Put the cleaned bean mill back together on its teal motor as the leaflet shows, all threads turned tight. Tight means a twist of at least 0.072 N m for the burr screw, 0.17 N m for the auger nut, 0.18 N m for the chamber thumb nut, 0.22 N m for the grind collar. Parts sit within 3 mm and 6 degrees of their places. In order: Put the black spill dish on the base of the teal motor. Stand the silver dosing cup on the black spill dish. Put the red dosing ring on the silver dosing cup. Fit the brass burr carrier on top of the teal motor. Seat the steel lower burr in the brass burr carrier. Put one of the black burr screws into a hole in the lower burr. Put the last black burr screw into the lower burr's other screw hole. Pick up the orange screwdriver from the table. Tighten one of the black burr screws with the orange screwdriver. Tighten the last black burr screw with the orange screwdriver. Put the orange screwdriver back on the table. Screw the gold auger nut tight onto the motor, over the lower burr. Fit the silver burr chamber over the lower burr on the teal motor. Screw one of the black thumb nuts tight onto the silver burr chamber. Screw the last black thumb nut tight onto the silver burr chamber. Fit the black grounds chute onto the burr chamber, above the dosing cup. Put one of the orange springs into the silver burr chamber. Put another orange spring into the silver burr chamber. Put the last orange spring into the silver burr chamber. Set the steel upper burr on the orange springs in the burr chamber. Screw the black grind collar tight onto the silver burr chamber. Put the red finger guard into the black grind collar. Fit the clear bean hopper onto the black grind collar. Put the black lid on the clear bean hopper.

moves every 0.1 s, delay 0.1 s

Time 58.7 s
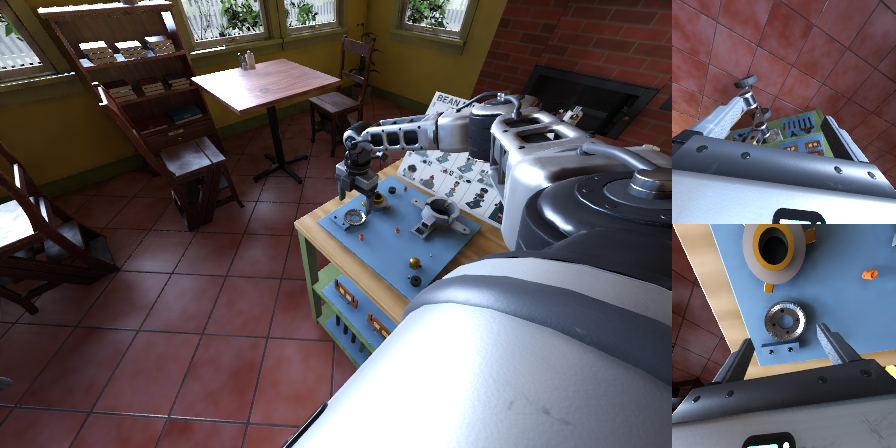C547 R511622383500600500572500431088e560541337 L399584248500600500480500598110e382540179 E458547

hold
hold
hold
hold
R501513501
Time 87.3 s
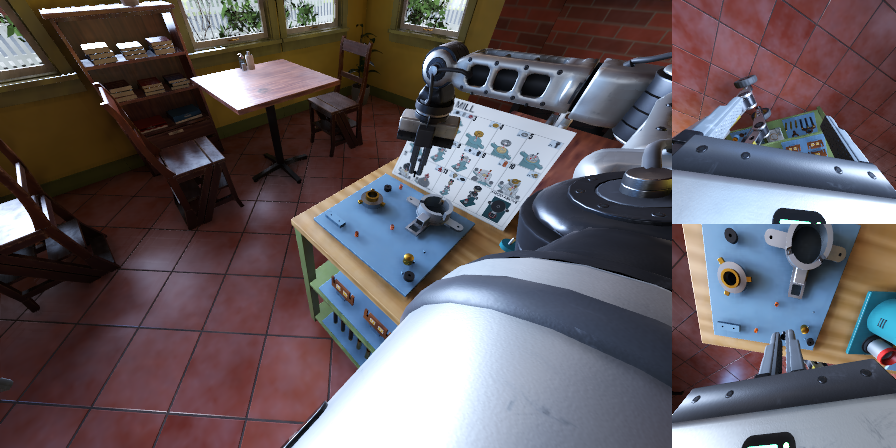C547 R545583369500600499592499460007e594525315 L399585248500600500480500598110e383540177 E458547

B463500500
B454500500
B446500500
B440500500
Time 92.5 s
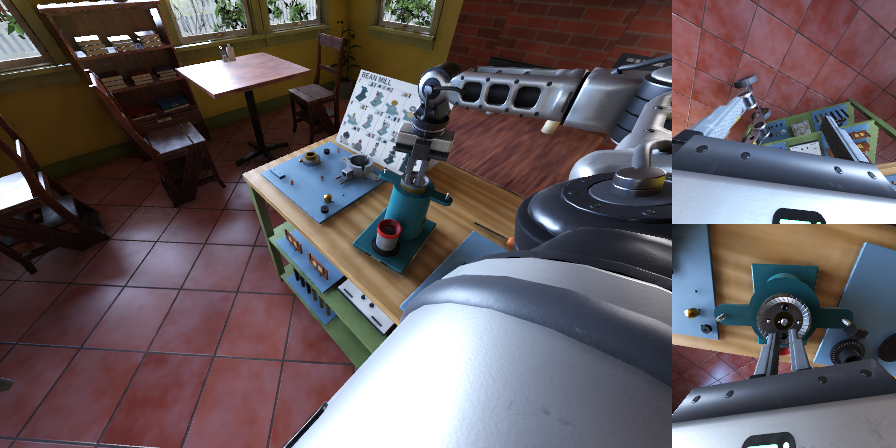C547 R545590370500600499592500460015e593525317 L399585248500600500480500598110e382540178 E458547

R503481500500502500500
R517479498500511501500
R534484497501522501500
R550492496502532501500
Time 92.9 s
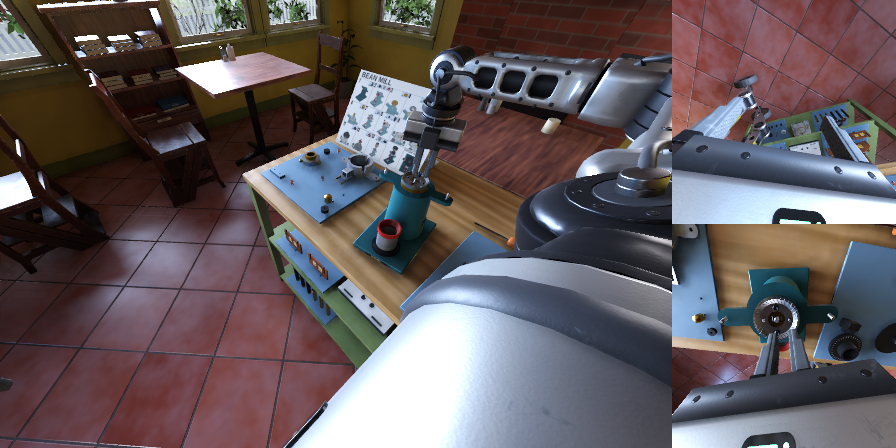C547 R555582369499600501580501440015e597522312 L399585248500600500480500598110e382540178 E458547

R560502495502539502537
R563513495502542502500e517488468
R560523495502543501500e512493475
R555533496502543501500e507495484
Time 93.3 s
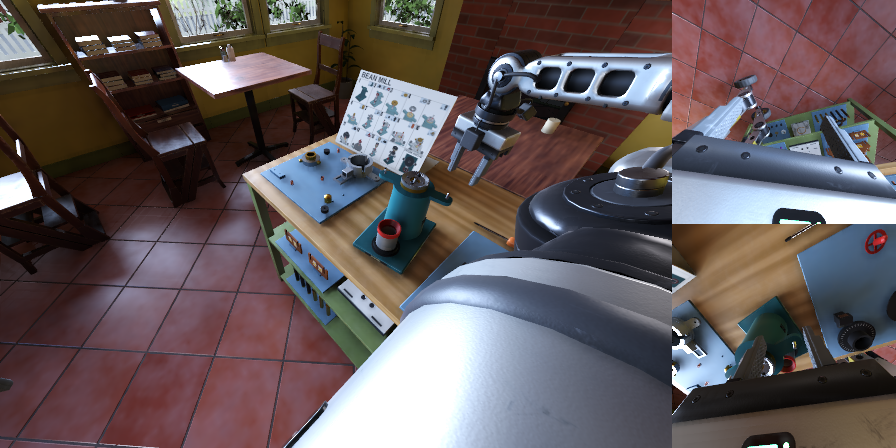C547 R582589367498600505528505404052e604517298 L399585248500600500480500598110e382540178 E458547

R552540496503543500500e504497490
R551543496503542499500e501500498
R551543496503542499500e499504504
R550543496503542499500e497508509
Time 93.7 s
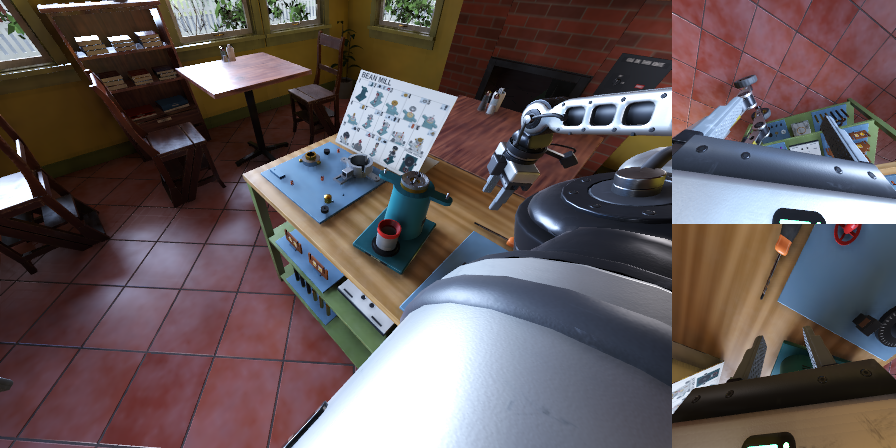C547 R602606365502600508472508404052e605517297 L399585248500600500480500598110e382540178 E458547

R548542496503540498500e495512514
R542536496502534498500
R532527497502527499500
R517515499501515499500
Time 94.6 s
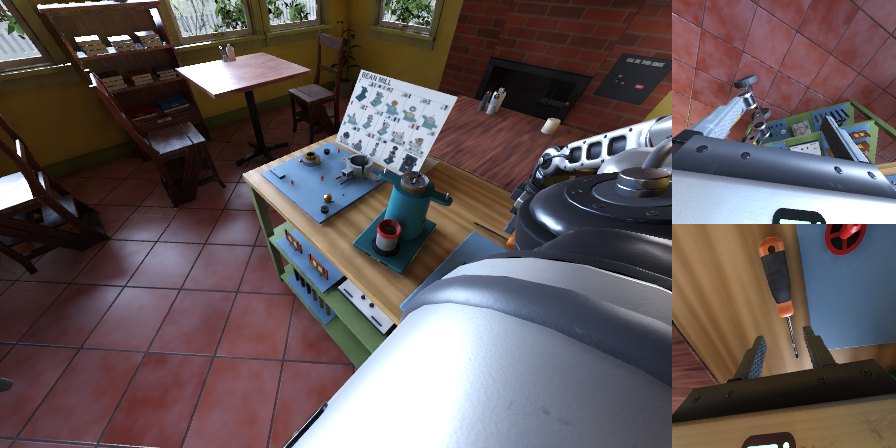C547 R622623363510599508425513435052e601523304 L399585248500600500480500598110e382540178 E458547

B475500500
B462500500
B460500500
R500500500 B469500500
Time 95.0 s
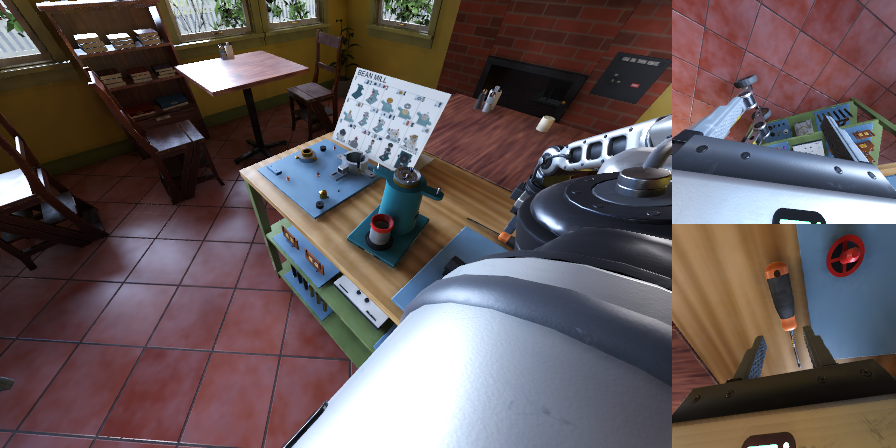C547 R622622363510599508425513435052e601523305 L399585248500600500480500598110e382540179 E458547

B485500500
hold
hold
hold
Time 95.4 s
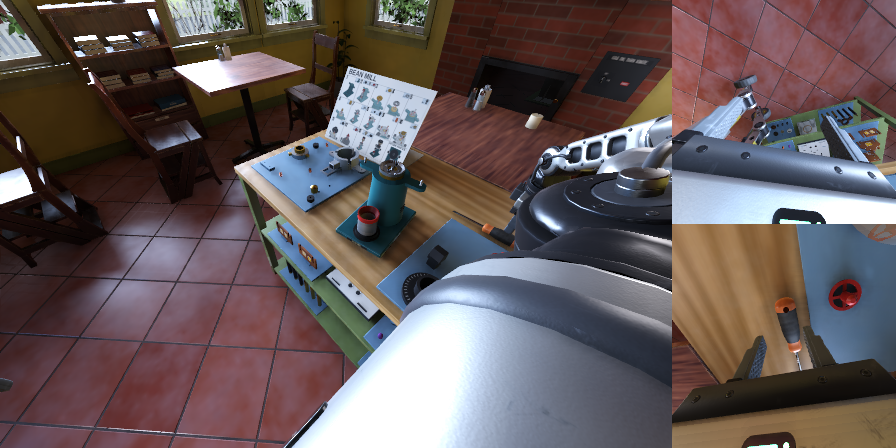C547 R622623363510599508425513435052e602523304 L399585248500600500480500598110e382540178 E458547

hold
hold
hold
hold
R500499500 L500502500
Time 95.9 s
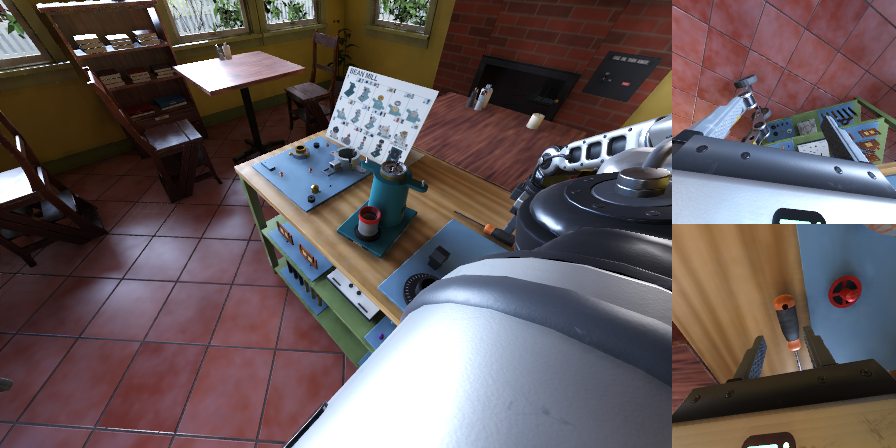C547 R622623363510599508425513435052e601523304 L399585248500600500480500598110e382540178 E458547

Re502503497 L500505500e500505500
Re503506494 L500509500e500510500
Re504508493 L500513500e500514500
Re504509492 L500515500e500516500
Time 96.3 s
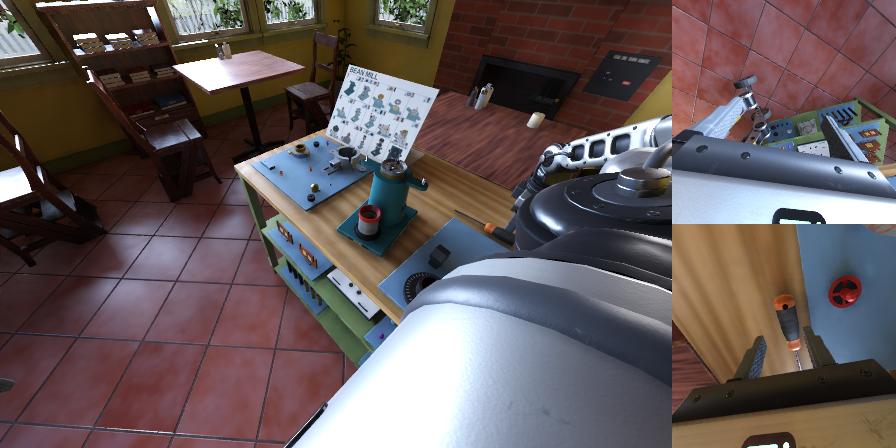C547 R621619363510599508425513435052e603522302 L399586248500600500480500598110e382540178 E458547

Re504510491 L500517500e500517500
Re503510492 L500518500e500517500
Re503510492 L500519500e500518500
Re502511493 L500519500e500518500
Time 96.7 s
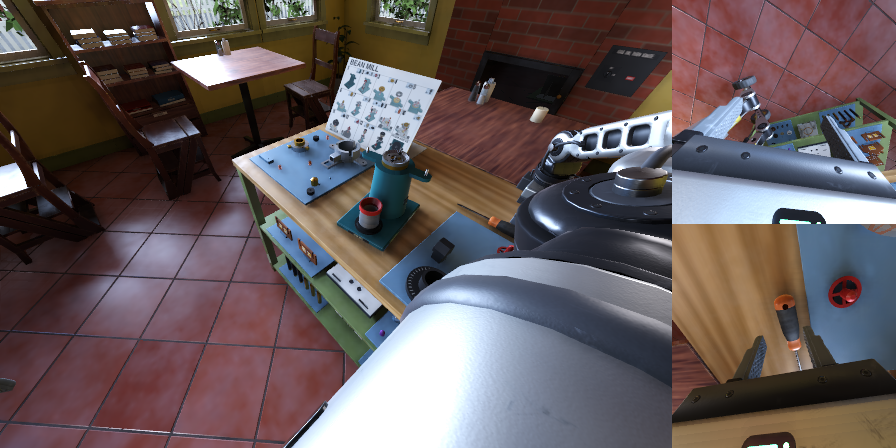C547 R621611363510599508425513435052e604518299 L399586248500600500480500598110e382540178 E458547

Re502513492 L500518500e500519500
Re502513493 L500515500e500517500
R500500500e502509495 L500511500e500513500
R500501500e501506497 L500508500e500509500
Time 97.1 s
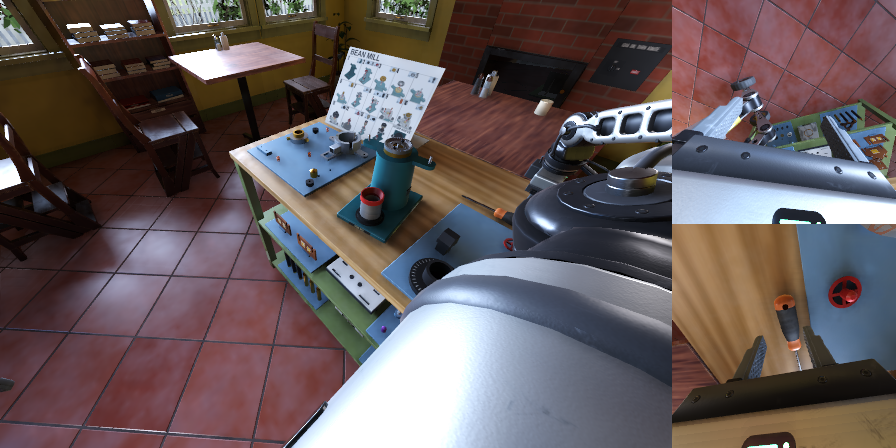C547 R622604363510599508425513435052e605516296 L399585248500600500480500598110e382540178 E458547

L500505500
L500502500
hold
hold
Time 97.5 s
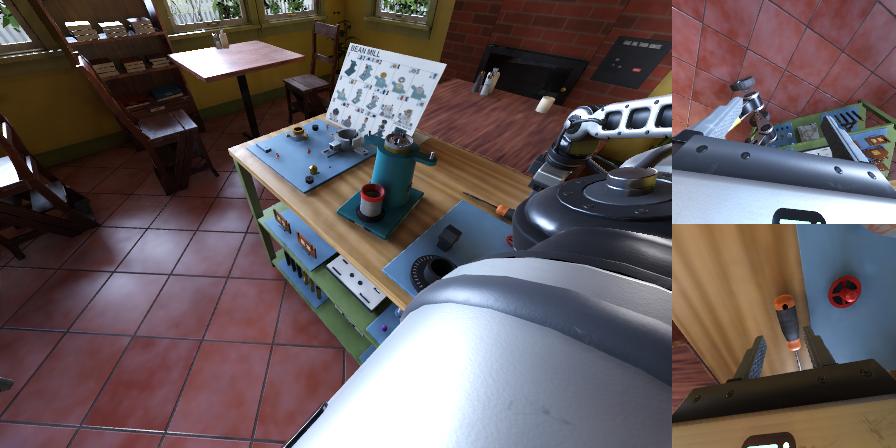C547 R622603363510599508425513435052e605515295 L399585248500600500480500598110e382540178 E458547

hold
R501503498495500505490
R500505496492500510500
R500504498494500508500
R500501499
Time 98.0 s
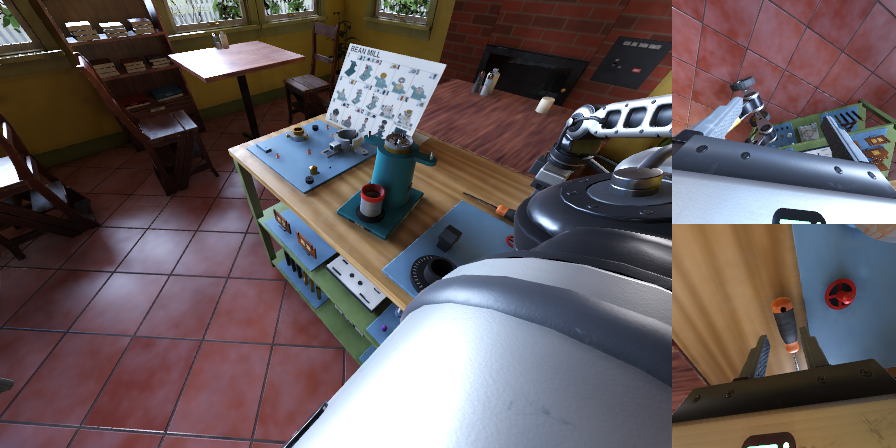C547 R622604362501600501425501434042e604519299 L399585248500600500480500598110e382540178 E458547

hold
hold
hold
hold
R500514500
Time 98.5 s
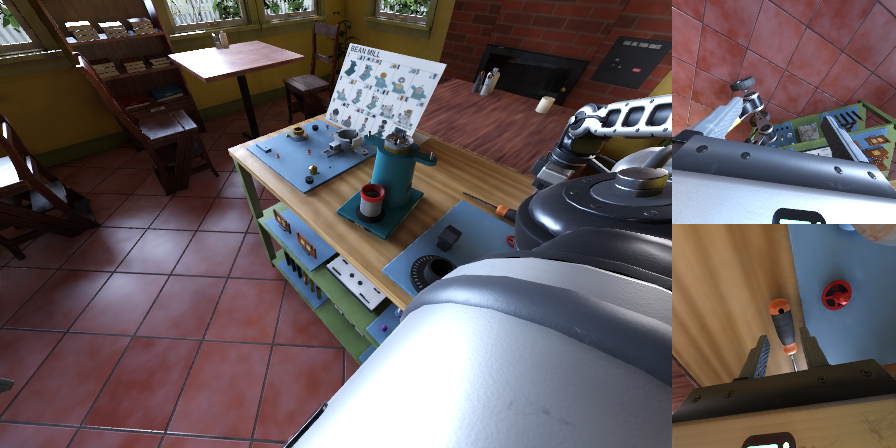C547 R622605362500600500425500434042e604519299 L399585248500600500480500598110e382540178 E458547

R500528500
R500531500
R500526500
R500516500
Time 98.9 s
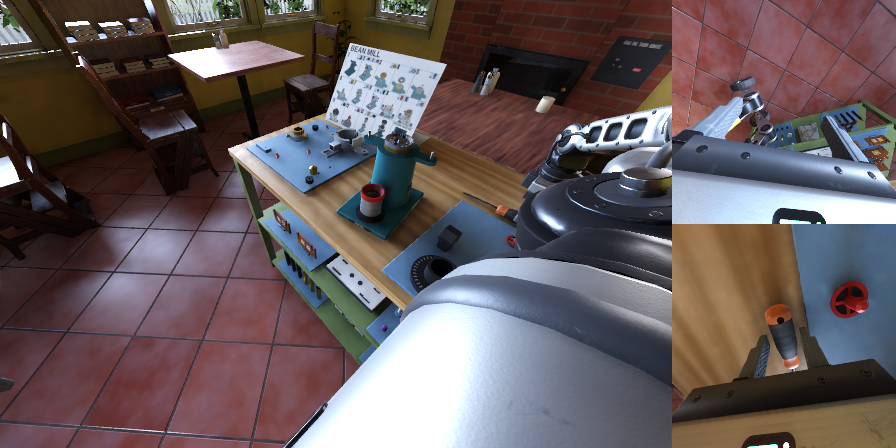C547 R622616362500600500425500434042e602523304 L399585248500600500480500598110e382540178 E458547

R500507500500500500480
hold
hold
hold
hold
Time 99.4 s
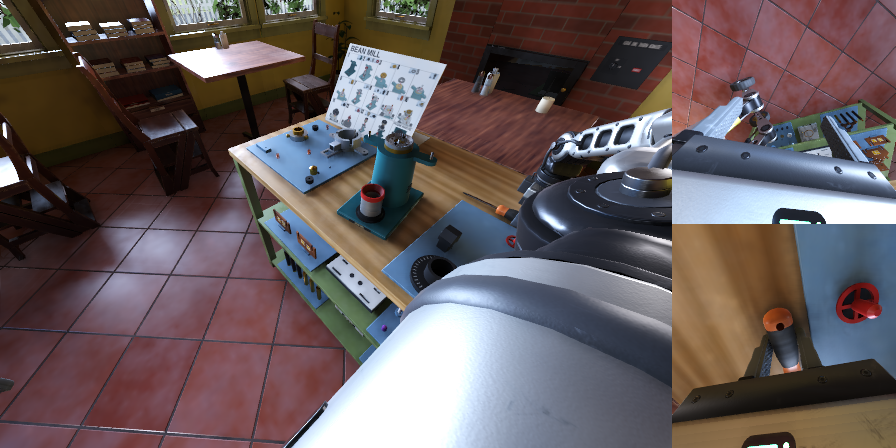C547 R622618362500600500425500434033e601524305 L399585248500600500480500598110e382540178 E458547

hold
R500498500 L500498500
R500492500e501493498 L500492500e500492500
R500483500e501484499 L500484500e500483500
R500477500e501477499 L500477500e500477500
R500473500e501475498 L500474500e500476500
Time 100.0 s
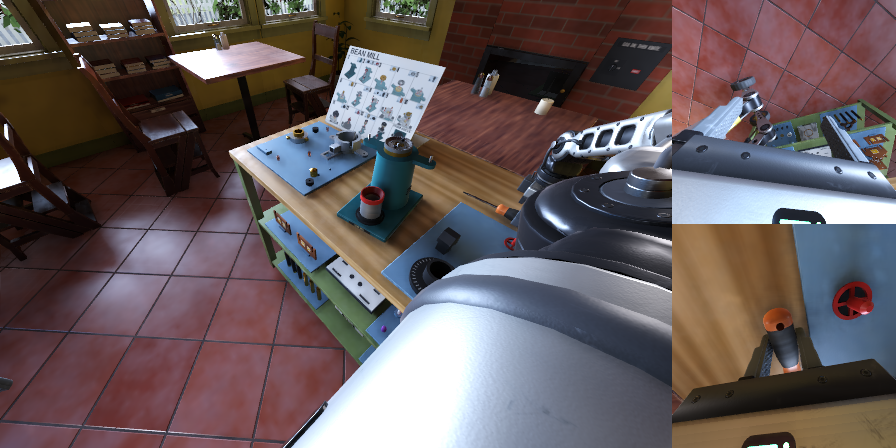C547 R622617362500600500425500434033e601524305 L399585248500600500480500598110e382540178 E458547

R500472500e502475497 L500472500e500476501
R500475500e501476498 L500475500e500477500
R500480500e500478501 L500480500e500478500
R500486500e498481503 L500487500e500481499
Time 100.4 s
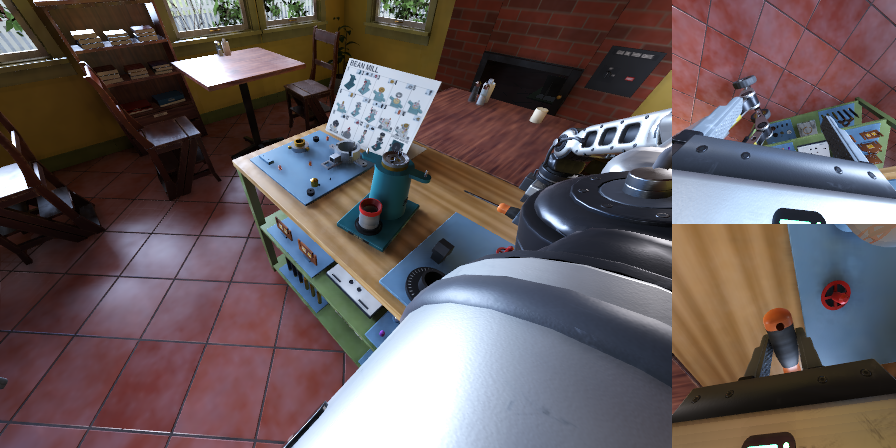C547 R622616362500600500425500434033e602523304 L399584248500600500480500598110e382539179 E458547

hold
hold
R500499501
hold
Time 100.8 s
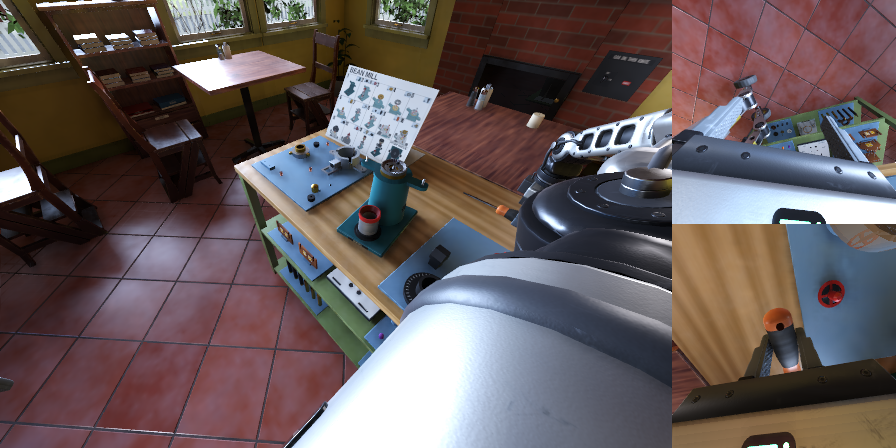C547 R622617362500600500425500434033e601523305 L399585248500600500480500598110e382539178 E458547

L500499500
R500498500 L502499502500499498460
R500490500 L512499516503496490460
R498481499 L523499533506492480460
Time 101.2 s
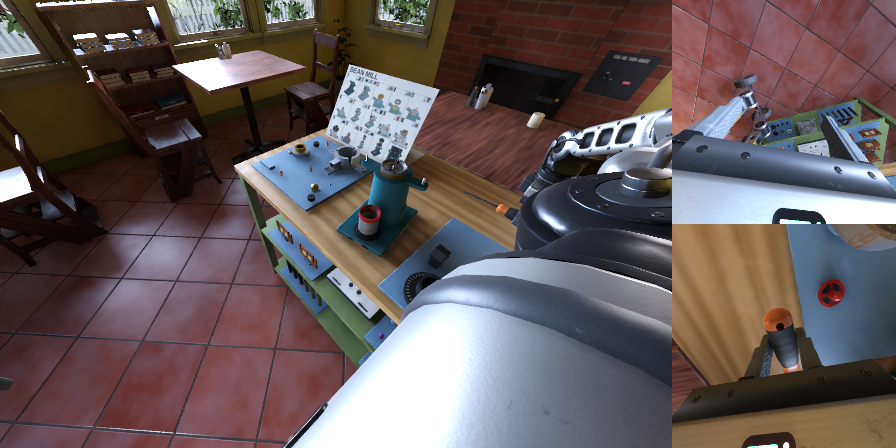C547 R622616362500600500425500434033e602523304 L400585249503600500478500598083e382540180 E458547

R488473496500504500500 L532498547509488471482
R475468492500508500500 L537496556512486466500
R461467488500512500500 L539494560515485465500
R451470485500514501500e506478477 L539493561517485465500
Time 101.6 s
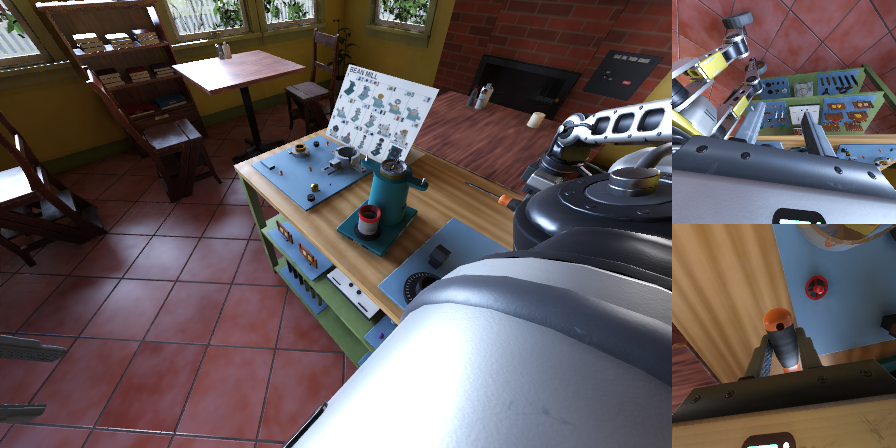C547 R611602359500600500418500443033e605514296 L417583274549584523458500591052e383549190 E458547

R447471484500516501500e504481480 L537492561519485466500
R446471484500517501500e501483485 L535490562521484467500
R445472483500517501500 L534490561523484468500
R445473483500516501500 L531490559524485471500
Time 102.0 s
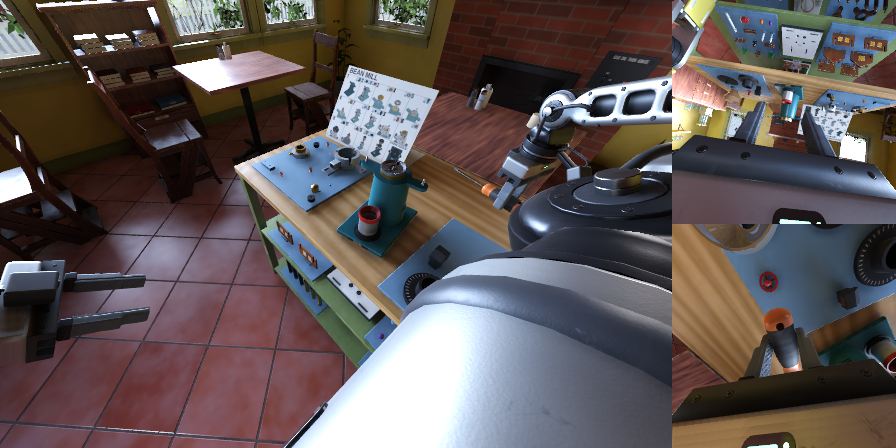C547 R588590352500600501407501465033e605506288 L433580301573540556439500579052e391566198 E458547

R445476483499516501500 L526491550522487476500
R443481483499516501500e497496505 L520492538518489482500
R441489482499516501500e497502512 L510496521510493490500
R440496482499517501500e495507521 L503499507504497497500
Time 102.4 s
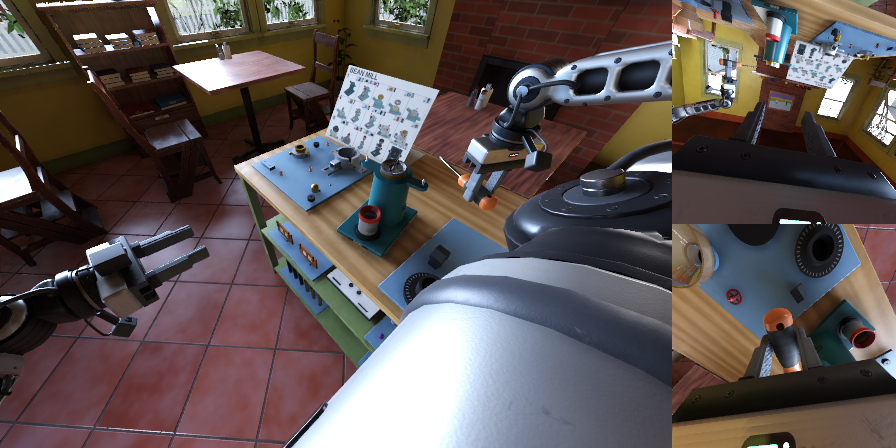C547 R563582344500600500401500488033e604503290 L441577317569504572428501569052e404581205 E458547

R439499482500517501500e492511528
R439499482500517501500e490519534
R440498482500519501500
R440495483498520501500
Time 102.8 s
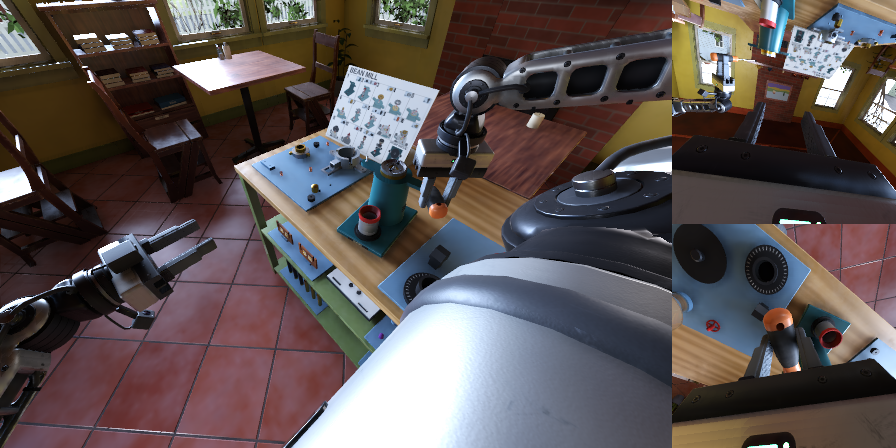C547 R537581337500600501401500514033e600511304 L441577317568503573427500568052e405582205 E458547

R440487484487516503500
R440479485476511507500
R439480487469509510500
R436484488466509512500
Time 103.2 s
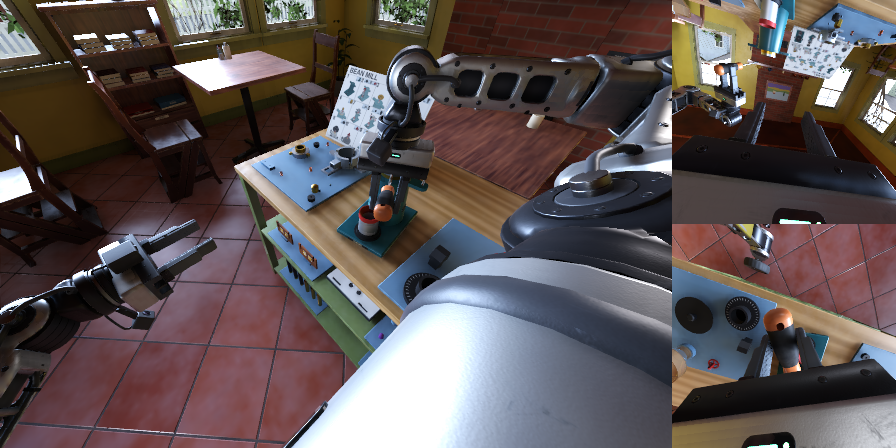C547 R514575331492597477405500532033e584532325 L441577317568504573427500568052e405582205 E458547

R433488489465510514500
R432491491466510516500
R433493492468510517500
R433492493468511518500
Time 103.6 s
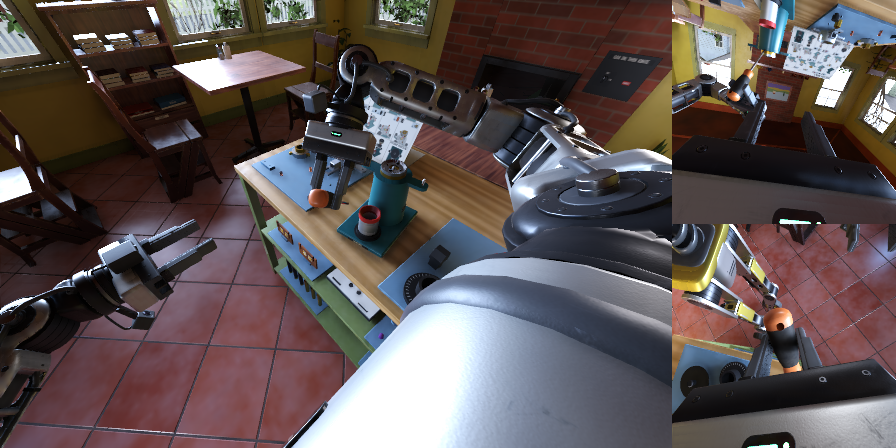C547 R481569326464563431411500546033e565549333 L441577317568504573427500568052e405582205 E458547

R433491494469511519500
R435492496471510519500
R445493498476509517500
R458494499481508514500
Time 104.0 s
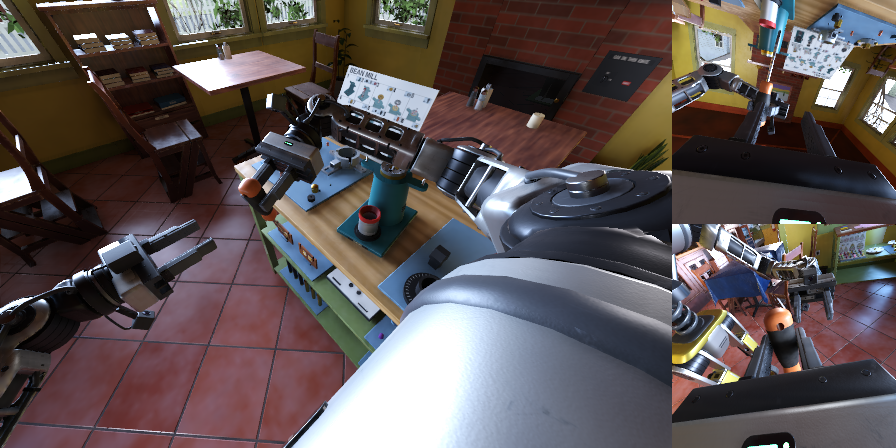C547 R456566324445522420418500557033e547563331 L441577317568504573427500568052e405582205 E458547

R477497500490505508500
hold
R500501500500501500500
R500501500
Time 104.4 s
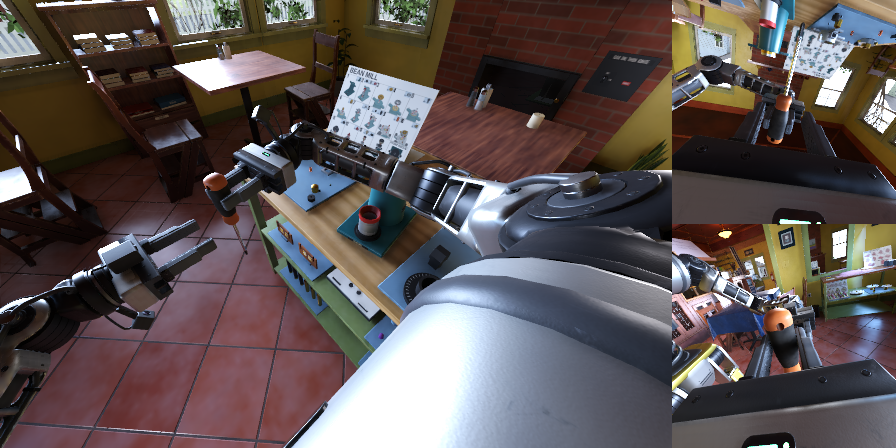C547 R448564324439506421421500561033e543567330 L441577317568504573427500568052e405582205 E458547

L501500501
R500500500 L508500508
L515500516
L518500520
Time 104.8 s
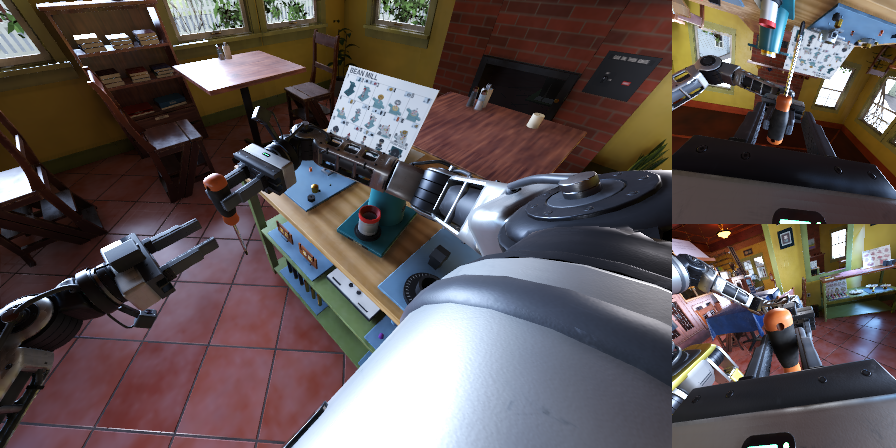C547 R448565324438506421421500562033e543567330 L444577320569503573427500569052e406582209 E458547

L519500519
L517501517
L514500515499500500462
L508500509
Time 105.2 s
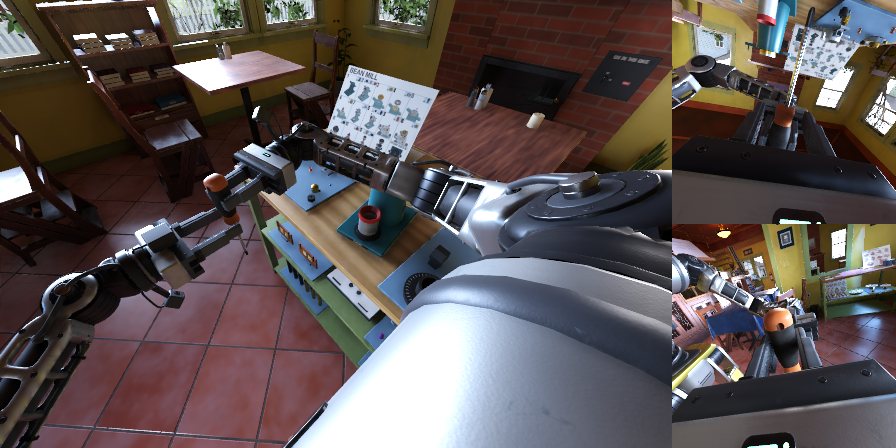C547 R448565324438506421421500562033e543567330 L451577328569504573427500569052e409582217 E458547

hold
hold
hold
hold
R500499500500500500514
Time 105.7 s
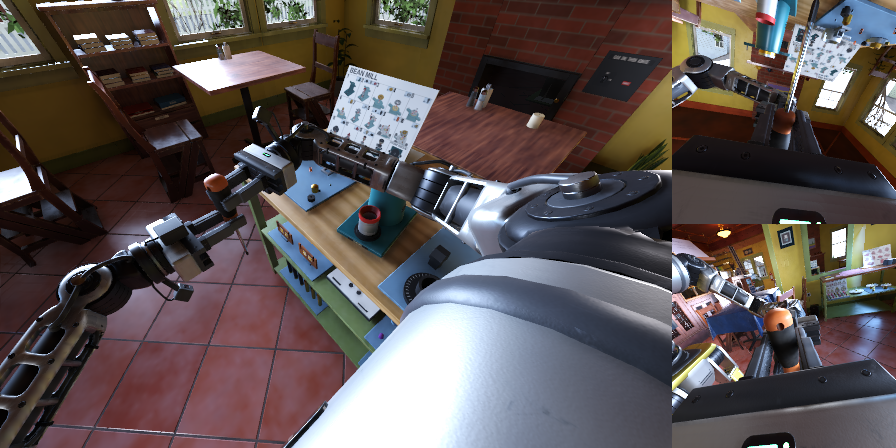C547 R448565324439506421421500562033e543567330 L452577329569504573427500569027e410582218 E458547

hold
hold
hold
R500502500504500497500
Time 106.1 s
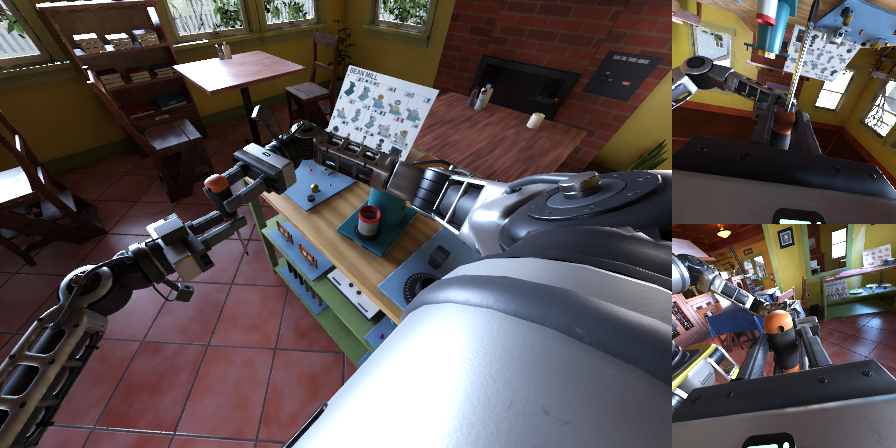C547 R448564324439506421421500562047e543567330 L453577329569504573427500569027e410582217 E458547

R500503500511501491500
R500503500519501486500
R500503501524500481500
R501504501528500478500
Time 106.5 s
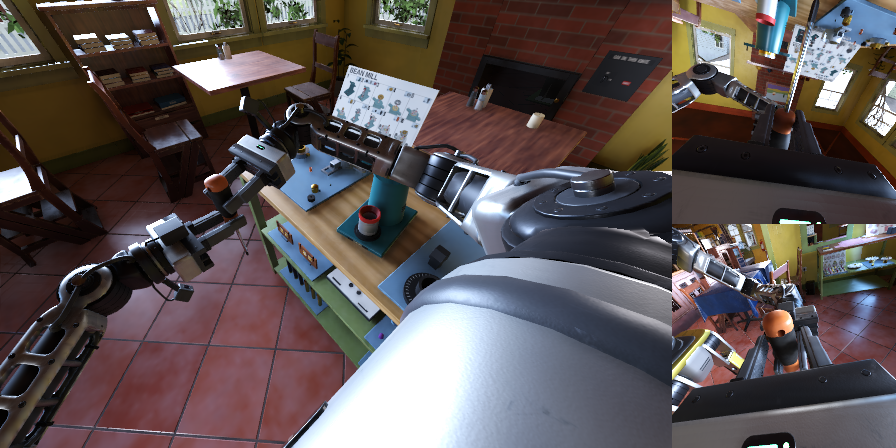C547 R448566324443537427422500562047e544558335 L453577329569504573427500569027e410582217 E458547

R501504502531500476500
R502504503532500475500
R502503503533500474500
R502503503532500475500
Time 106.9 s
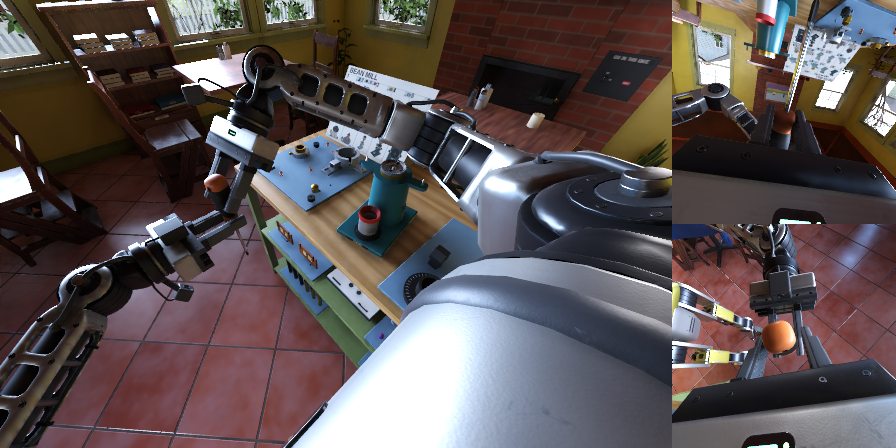C547 R449568325470588462421500562047e536543340 L453577329569504573427500569027e410582217 E458547

R502502503529500477500
R503501503526500480500
R502500503522500483500e471476497
R502500502515500488474e479478497
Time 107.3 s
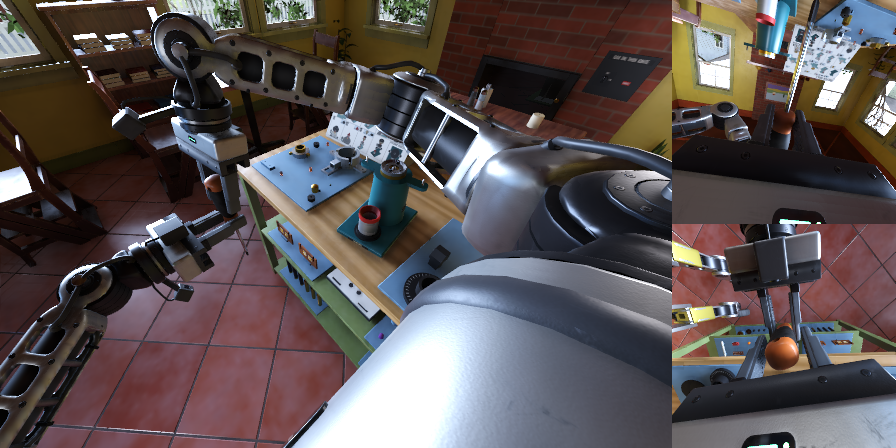C547 R450568326497600497422500562047e521531340 L453577329569504573427500569027e410582218 E458547

hold
R500500500501500499500
hold
hold
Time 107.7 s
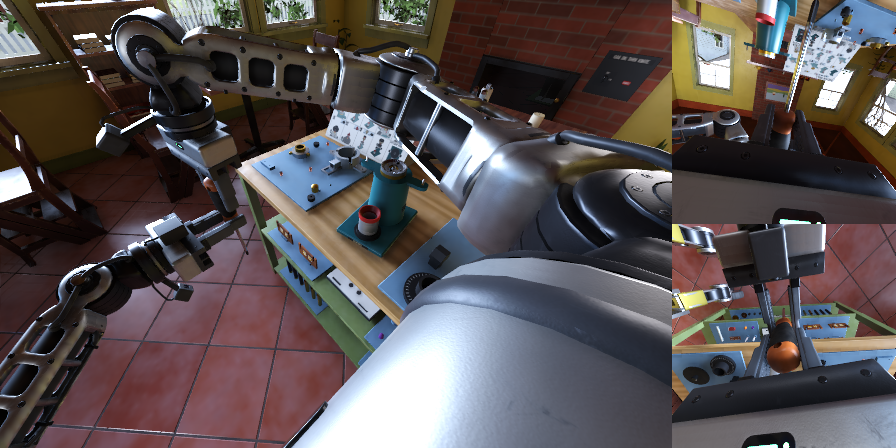C547 R450568326500600500422500562033e519528339 L452577329569504573427501569027e410582218 E458547

hold
L500500500500500500525
hold
R500500500
L500500500
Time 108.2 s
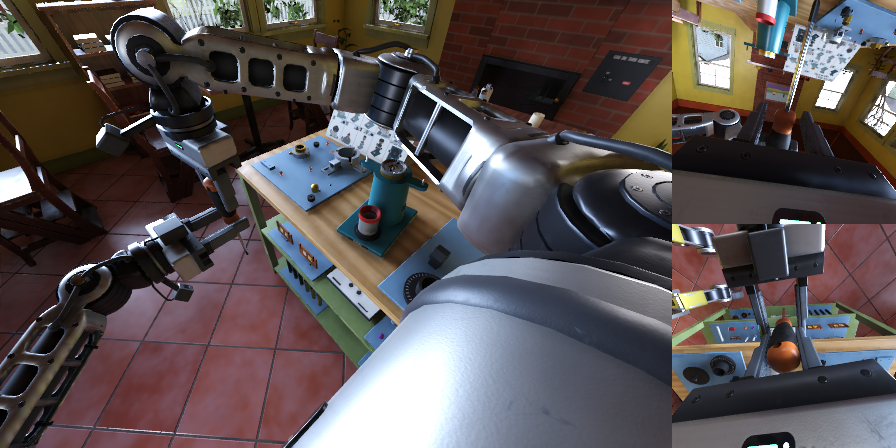C547 R450568326500600500422500562033e519528339 L452577329569504573427501569052e410582218 E458547

L495500494
L485500484
L476501475
L474501470500500501500
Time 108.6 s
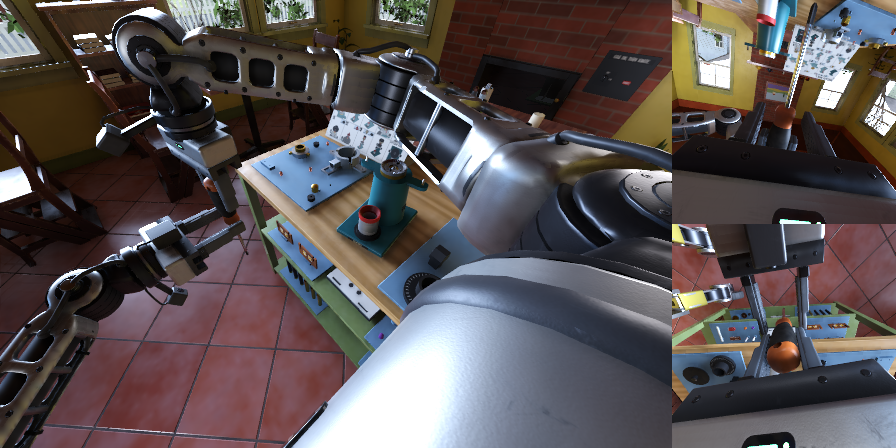C547 R450568326500600500422500562033e519528339 L448577325568504573427501568052e407582211 E458547

R507498505500491500500 L473503464494504507500
R520493514500476500500 L472506455484510516500
R532488523500463500500e535485506 L471508448478513524500e475474486
R541486528500453500500e543484505 L470509444477514528500e465450479
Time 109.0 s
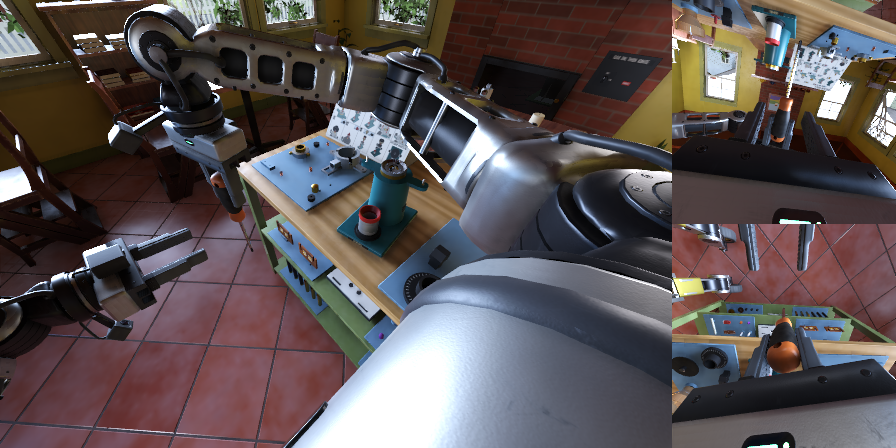C547 R456566331500600500409500541033e528526341 L436578307572526564434500575052e396573199 E458547

R544485531500448500500e544492502 L469510442478514529500
R544484532500447500500 L464508441479514530500
R544485531500447499500 L466508442481515531500
R544485531500448499500 L465506444483515532500
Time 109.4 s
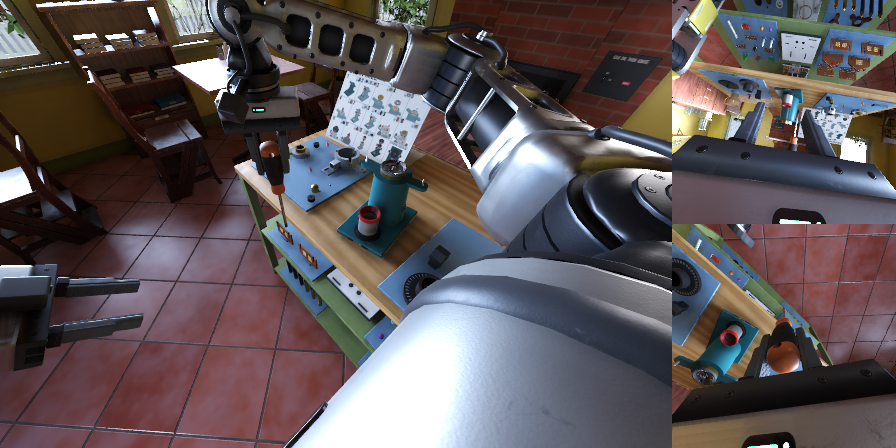C547 R475560344500600500406500466033e547524341 L422582282560572534451500587052e384552191 E458547

R543485531500448500500 L464505445485515532500
R542485530500448500500 L464504446487514532500
R542485529501449500500 L466503450489513531500
R541485529501450500500 L471501460491511526500
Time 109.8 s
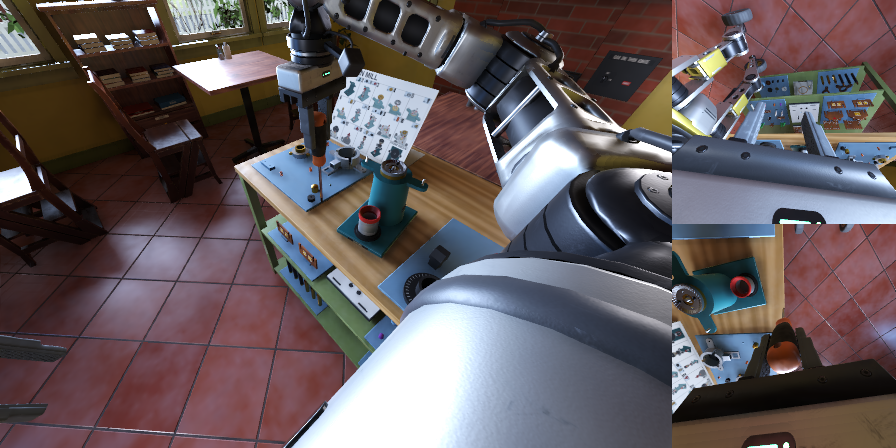C547 R496553359500600500465500406033e560523338 L405585256518598506472499596052e382542183 E458547

R540486529500451500500 L478500471494508520500
R539487529500451499500 L488500484497504511500
R539488528500451499500
R539490528500451500500e515494492
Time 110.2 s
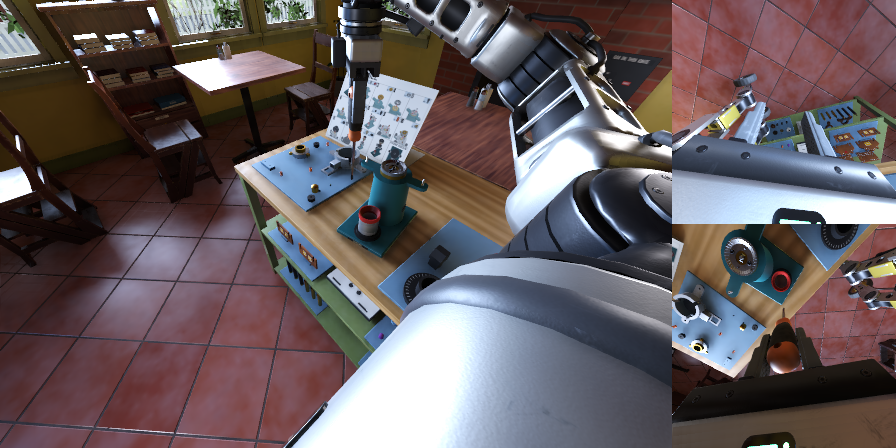C547 R511547370500600500529500404033e567523335 L399585248500600500479500598052e382540178 E458547

R540493529500452500500e514492492
R540498529501453500500
R540505528501455500500
R536509526500458499500
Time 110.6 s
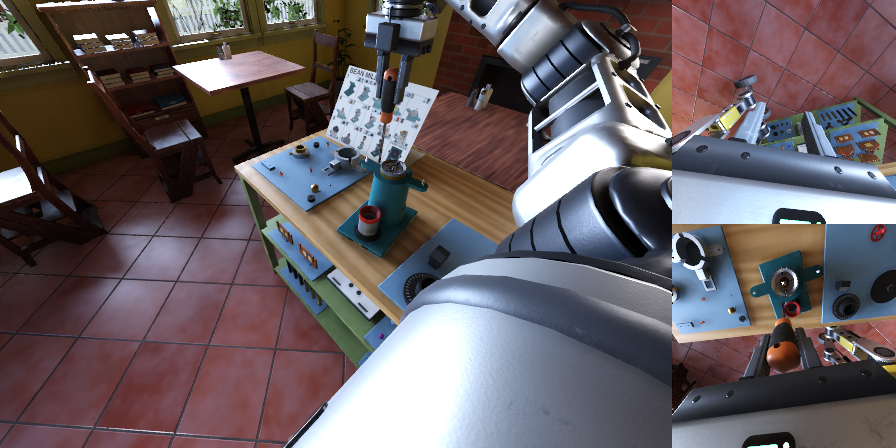C547 R531546384499600500588501453033e572521332 L399585248500600500479500598052e382540179 E458547

R530510522500463499500
R517507513501475499500
R506503505
R500501501500498500500
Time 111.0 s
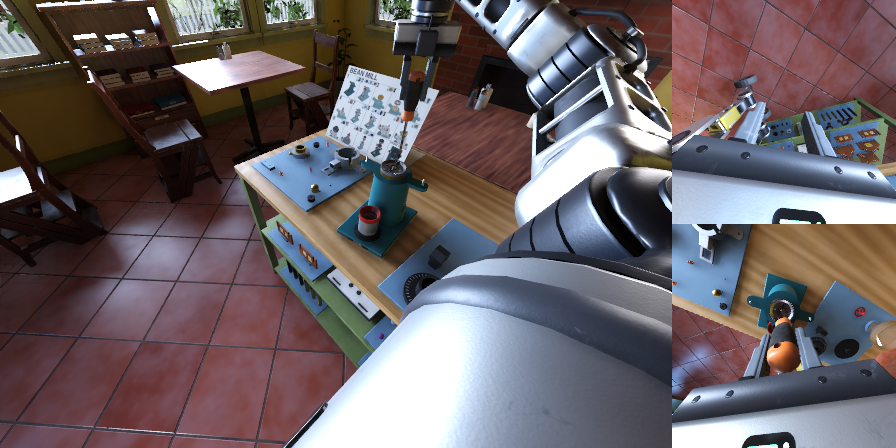C547 R540549390500600500599500489033e573521332 L399585248500600500479500598052e382540179 E458547

R499500500
hold
hold
hold
hold
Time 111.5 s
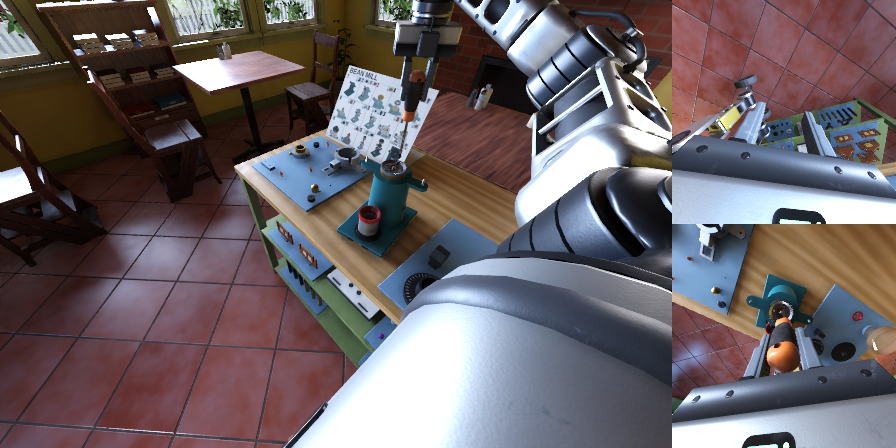C547 R540549390500600500599500489033e573521332 L399585248500600500479500598052e382540179 E458547

hold
R499500499
hold
hold
R501503502
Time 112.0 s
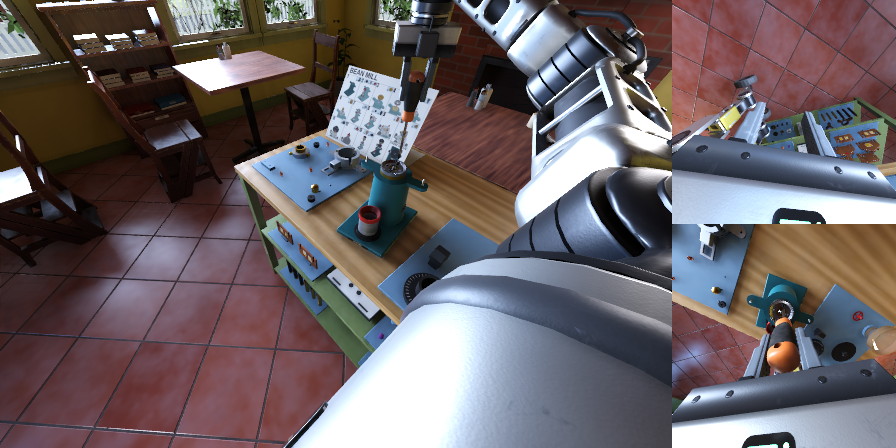C547 R540549390500600500599500489033e573522332 L399585248500600500479500598052e382540179 E458547

R502507504
R501508503
R500507501
R500506500
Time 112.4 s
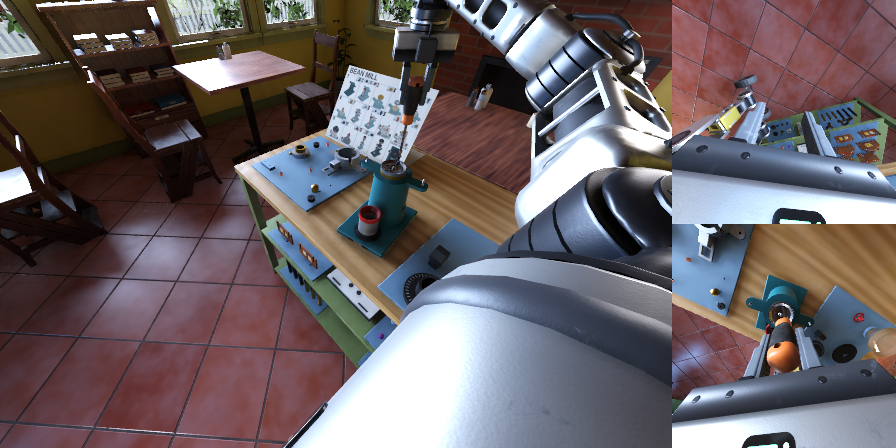C547 R540552391500600500599500489033e573522332 L399585248500600500479500598052e382540179 E458547

R500505500
R500505500
R500505500
hold
hold
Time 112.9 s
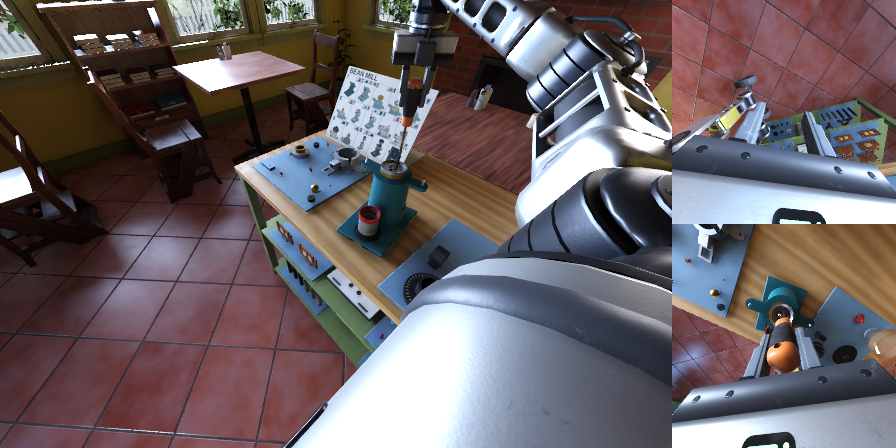C547 R540553391500600501599500489033e573523332 L399585248500600500479500598052e382540179 E458547

R500498500
R500491500
R500491500
hold
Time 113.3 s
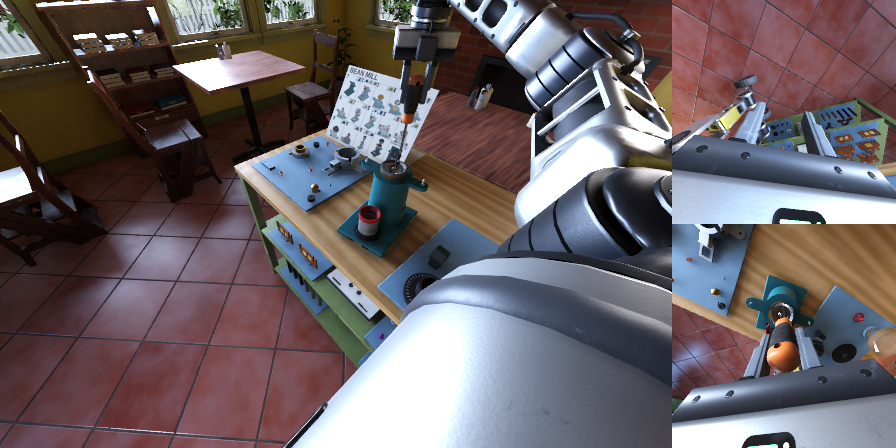C547 R540550391500600500599500489033e572522332 L399585248500600500479500598052e382540179 E458547

hold
hold
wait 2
R500504500
R500508500
